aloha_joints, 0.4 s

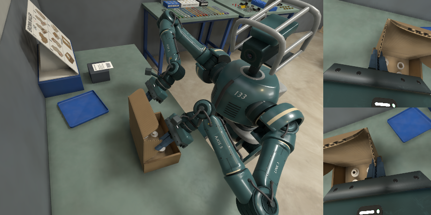R joints 132 34 -116 124 71 -70 96, 481 -114 164, 71 -2 -70, -3 -100 -1, 2. L joints 82 35 -63 123 51 -102 71, 489 107 164, 71 -4 -70, -5 -100 0, 2. Torso joints 247. Base. Camera 662 419 717, -33 -62 -71, -92 39 9
[1.439, 0.612, -1.107, 2.153, 0.887, -1.777, 1.243, 0.02, 2.305, 0.594, -2.033, 2.170, 1.237, -1.214, 1.673, 0.02, 0.247, 0.000, 0.000, 0.000]

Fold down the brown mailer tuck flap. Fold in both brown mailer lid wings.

[1.514, 0.556, -1.196, 2.106, 0.892, -1.843, 1.393, 0.27, 2.301, 0.512, -2.019, 2.126, 1.278, -1.291, 1.786, 0.27, 0.245, 0.000, 0.000, 0.000]
